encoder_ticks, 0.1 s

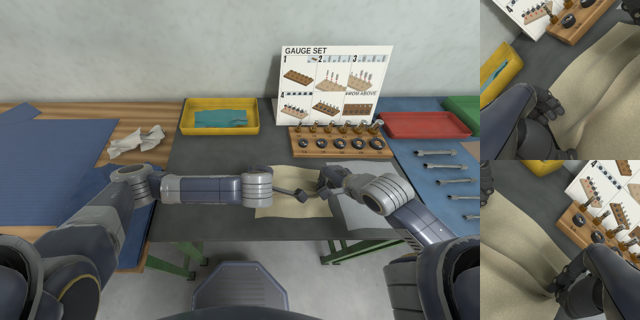R joints 100 57 -109 127 36 -62 29, 381 -268 33, 1 0 -100, 100 9 1, 0, tips 11 47 120, 22 48 125, 4 59 125, -13 47 122, -28 69 109. L joints 7 54 -89 104 19 -92 77, 385 -76 23, -1 1 -100, -97 24 1, 51, tips 15 -14 124, 21 -79 125, 4 -80 125, -13 -80 122, -28 -82 109. Torso joints 571. Base. Head 0 54. Camera 105 -1 582, 58 0 -81, 0 -100 0
3184,2698,809,3494,2453,1338,2381,0,11,47,120,22,48,125,4,59,125,-13,47,122,-28,69,109,2124,2661,1032,3233,2264,1005,2925,51,15,-14,124,21,-79,125,4,-80,125,-13,-80,122,-28,-82,109,571,0,0,2048,2049,2667

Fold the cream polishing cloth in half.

3184,2698,809,3494,2452,1338,2381,0,18,61,113,19,32,117,4,53,122,-13,47,122,-27,67,109,2128,2651,1022,3226,2253,1017,2927,50,14,-14,124,21,-79,125,4,-80,125,-13,-80,122,-28,-82,109,571,0,0,2048,2048,2667
